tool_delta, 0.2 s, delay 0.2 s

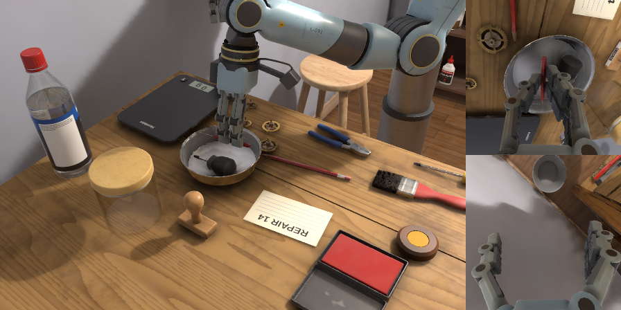R -82 528 1271, 0 100 0, 13 0 -99, 104. L -32 507 650, -13 97 -20, -40 -24 -89, 7. Camera 563, -4 64 76, 100 6 0

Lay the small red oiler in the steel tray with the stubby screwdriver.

R500500500 L501495526502501500499
